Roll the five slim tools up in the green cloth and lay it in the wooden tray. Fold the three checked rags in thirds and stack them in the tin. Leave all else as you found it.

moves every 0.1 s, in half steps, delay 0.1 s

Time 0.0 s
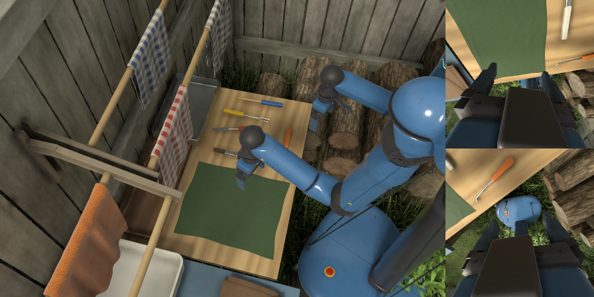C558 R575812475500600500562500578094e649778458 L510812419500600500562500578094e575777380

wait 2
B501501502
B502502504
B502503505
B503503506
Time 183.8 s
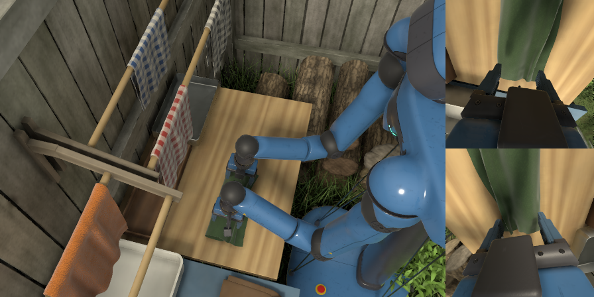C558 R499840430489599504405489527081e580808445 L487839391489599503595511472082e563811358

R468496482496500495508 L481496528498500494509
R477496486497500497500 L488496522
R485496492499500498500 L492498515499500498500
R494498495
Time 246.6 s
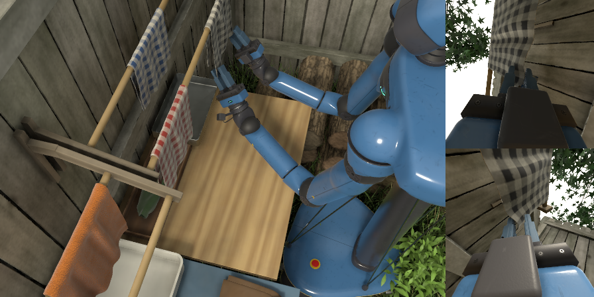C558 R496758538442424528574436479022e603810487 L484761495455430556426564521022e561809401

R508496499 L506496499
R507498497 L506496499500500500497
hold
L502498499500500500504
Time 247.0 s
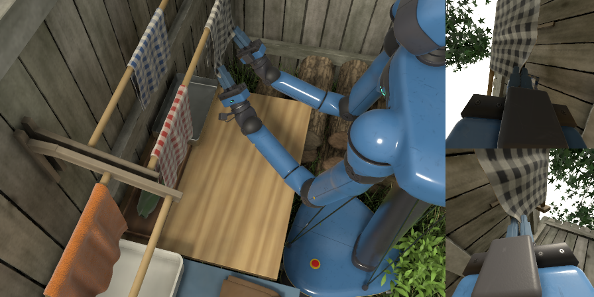C558 R498758537442424528574436479008e604811486 L485760495455430556426564521006e561809400

R500498500500500500495 L500500500500500500495
hold
hold
hold
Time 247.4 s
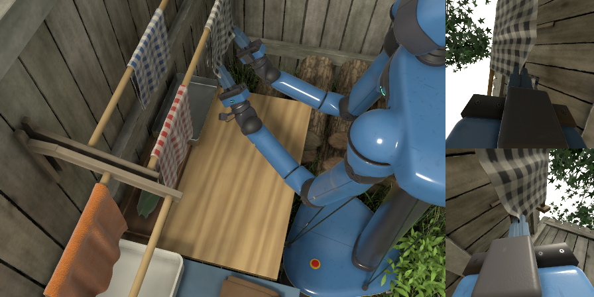C558 R498758537442424528574436479002e604811486 L485760495455430556426564521006e561809400

hold
hold
hold
hold
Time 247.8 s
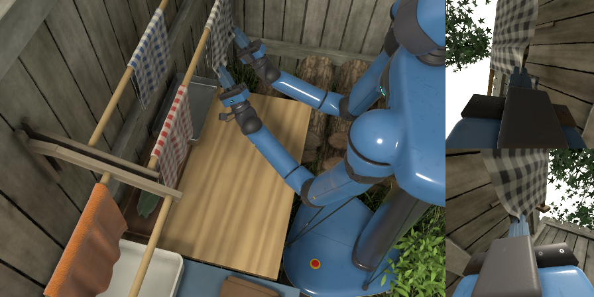C558 R498758537442424528574436479002e604811486 L485760495455430556426564521004e561809400

hold
hold
hold
hold
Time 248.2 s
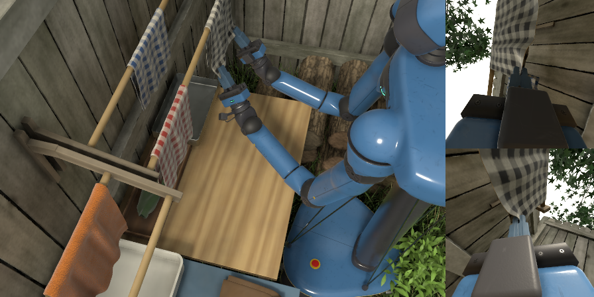C558 R498758537442424528574436479002e604811486 L485760495455430556426564521004e561809400

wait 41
R502502499499500498500 L501502497499500498500
R504506498498500495500 L503504497498502495500
R505512498495500489500 L505510498493504490500
R507516497495502485500 L507514497492504486500
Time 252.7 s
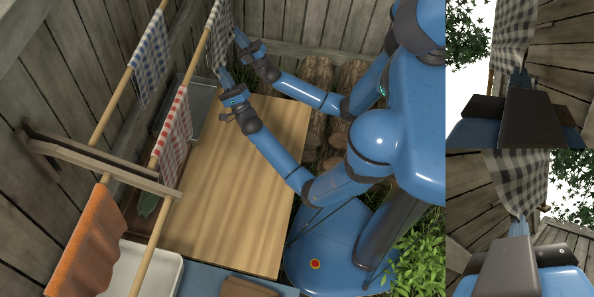C558 R498759537440425529572434479002e605811486 L485761495454432557428566521004e562809399

R509520496494502481500 L508518494490506483500
R508524494492502477500 L510524493486508478500
R510528493490502474500 L512526492484508474500
R512532492490502472500 L512528492486508473500
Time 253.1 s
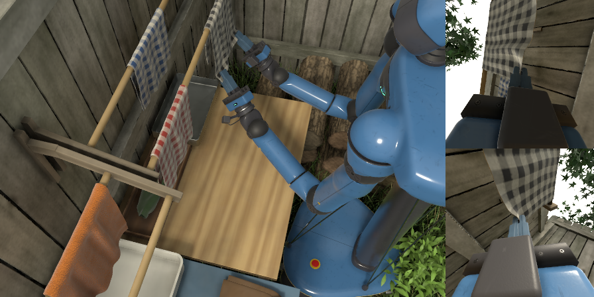C558 R500763537431436533562424482002e612812482 L487765494448443564438577518004e566811394

R513534494489502470500 L512532492487510471500
R513536494489502470500 L513534494486510469500
R513536494491504469500 L515534493486508469500
R512538492490504467500 L514536492489506470500
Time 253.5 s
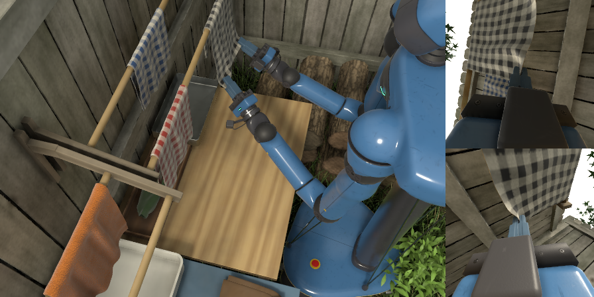C558 R502771535419456539543411488002e620813478 L490772492443463573458590513004e571812388

R512538492491502469500 L513536490489506470500
R512538492491500471500 L512534492489504470500
R512538492491500471500 L512536492491502471500
R512540492491500471500 L511538491492500473500
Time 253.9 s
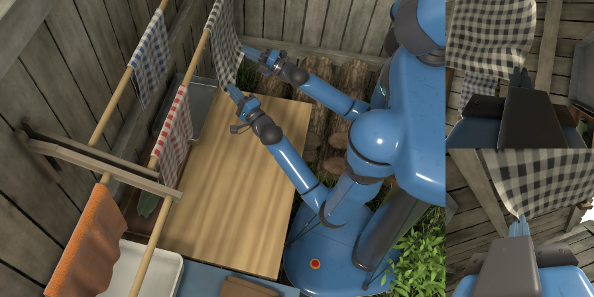C558 R505779533412479542521402494002e626813475 L493780490440483578480598506004e574813384

R511544491491500471500 L511540491491498471500
R513546490491498469500 L513544490491496469500
R513550490491498469500 L514548487491494469500
R515552489491498469500 L514550487491492469500
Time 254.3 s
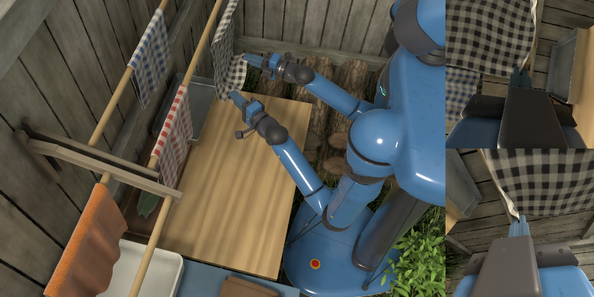C558 R508789531409502542498400500002e630813474 L495789488437502578502600499004e577813381

R514552487491498469500 L514550487491490469500
R515552489491496471500 L516552486490490472500
R517552488492496473500 L517552488489490474500
R518550487490498474500 L518550487489490474500
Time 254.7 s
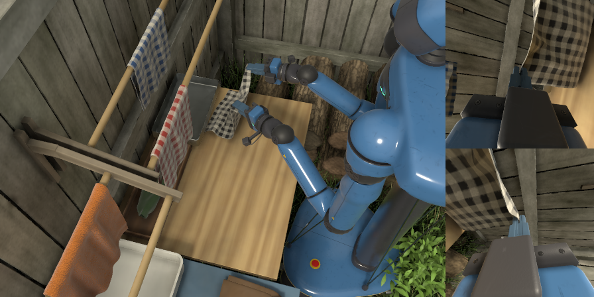C558 R511800529412525540476403507002e631813473 L498800485435522572525597493004e578813379

R521552488491498475500 L521550488489492476500
R523554488492498477500 L523550488490492478500
R525554487492498477500 L525552487490492478500
R527554486493498479500 L528554485489494481500
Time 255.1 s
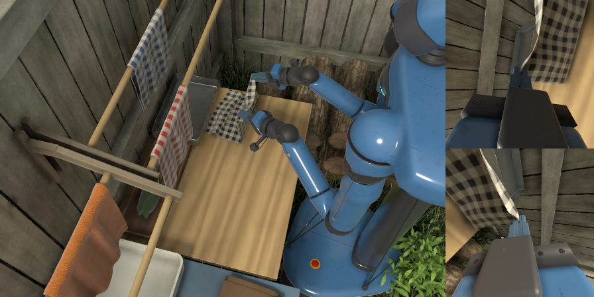C558 R516812526417543536458410512002e632812472 L503812482435539565542590488004e579813378

R529554487494498481500 L530556484489494481500
R533554485494498481500 L533556485489494481500
R535552484494498481500 L534552487490494483500
R533548485494498481500 L535548486493496484500
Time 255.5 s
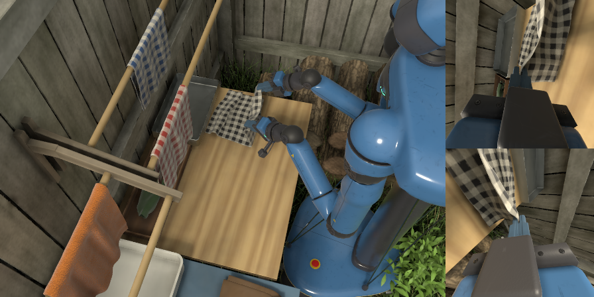C558 R522824523424557532445418516002e636812471 L509824479439553559556581484004e580813376

R534544487494500483500 L535542486493496484500
R536540488494500483500 L535540486491496484500
R538534487494500483500 L537534485491498484500
R540530486494500483500 L540532486493498484500
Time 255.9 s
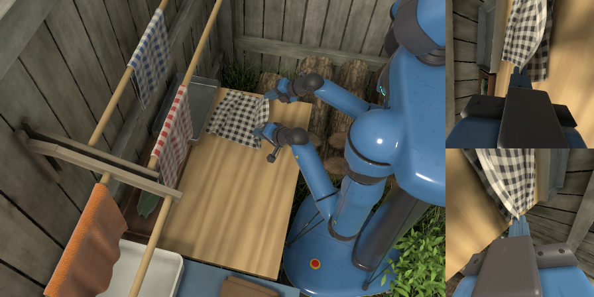C558 R530834520433568529434427519002e639811469 L517834476444564553566573481004e581813373

R546530486495500485500 L544530487494498483500
R550530484495500485500 L551530486493498484500
R552530483494500483500 L553528485493500484500
R553528485494500483500 L554526484494500483500
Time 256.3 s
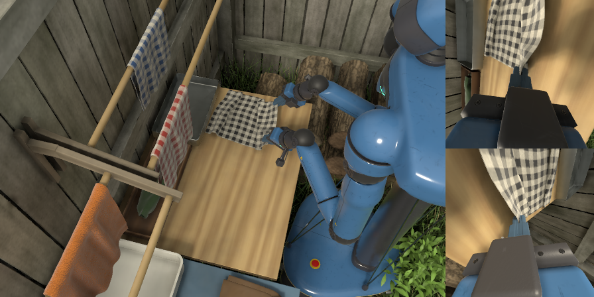C558 R540841517441577526426436521002e644810466 L527841473452573548575563479004e581813371

R553526485494500483500 L552526483494498483500
R552524483493500485500 L550526484493498485500
R546522486494498487500 L548522485494500487500
R543520487496498486500 L544518487494500487500
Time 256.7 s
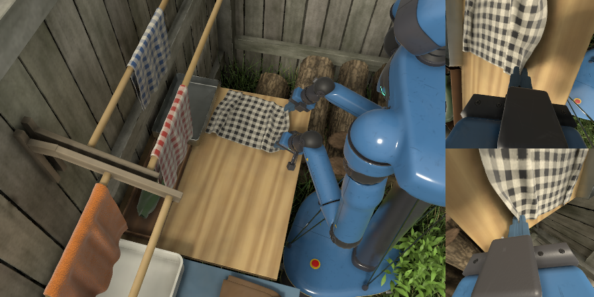C558 R552847513452585522418448524002e651807461 L540847469461581544582552477004e581812366

R537516490497500488500 L537516490495500489500
R533514492498500490500 L531514491496500491500
R522508495 L523510492
R514506496498500496500 L514506496500500496500
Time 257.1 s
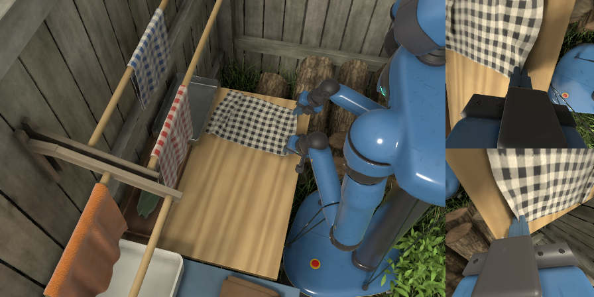C558 R560851511459589520414455524002e653806459 L548850467467585541586545475004e581812365

L506502499
R502500499
hold
hold
hold
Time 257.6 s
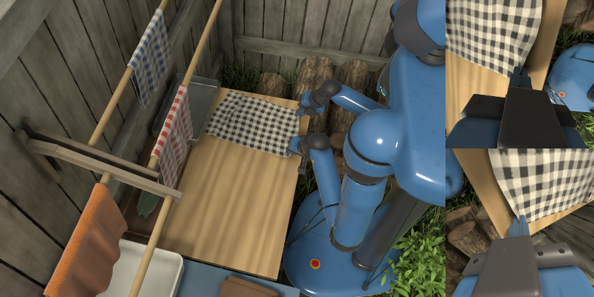C558 R561851511460589520414456525002e654805459 L549851467469585541587544476004e581812364

hold
R500500500500500500511 L500500500500500500510
L502498499500500500509
R502498499500500500524 L502496499500500500522
R504494498 L504496498
R504492498 L504494498500500500513
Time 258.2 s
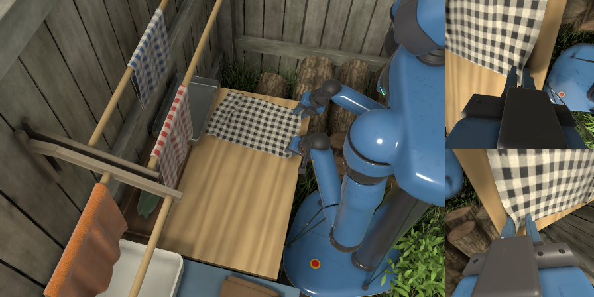C558 R562851511460589520414456525026e654805459 L549850467469585541587544476013e581812364

R504486498 L504486498
R504480498500500500503 L504480498500500500512
R504476500 L502474499
R503472501499500498500 L502472499499500498500
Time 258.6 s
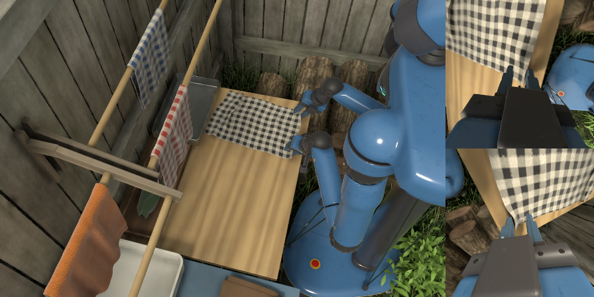C558 R563847510460589520414456525029e654805458 L550846466469585541587544476029e580812364

R503476501 L502474499
R500482500498500496500 L500482500497500499500
R495490502498500495500 L495492502494498496500
R485496507497500493500 L486498504490496493500
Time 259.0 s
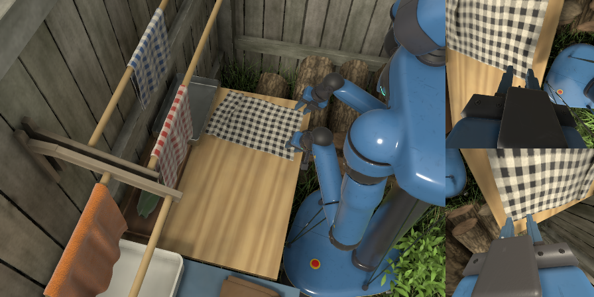C558 R562843511462591519413458525029e652806460 L550842466470587539588541475029e580812367

R474500511493500490500 L474500510486496493500
R467500515492498486500 L465500514483494490500
R462500517491498484500 L458500514479494487500
R458500519491498484500 L456500515479494487500
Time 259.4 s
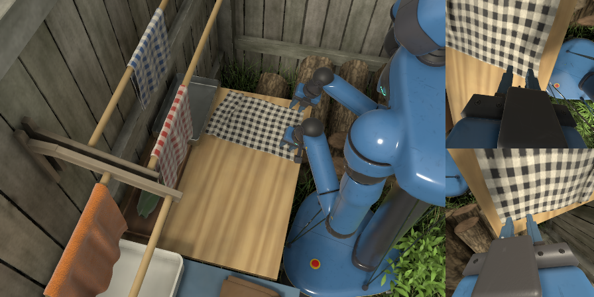C558 R557843513469594514409467526029e643810465 L544842468474592529591533474029e579813376

R460500518491498484500 L458498514481496487500
R465500516493500484500 L464500512483498486500
R468504512493500485500 L466504511484498488500
R470508511493500485500 L469508509486498489500
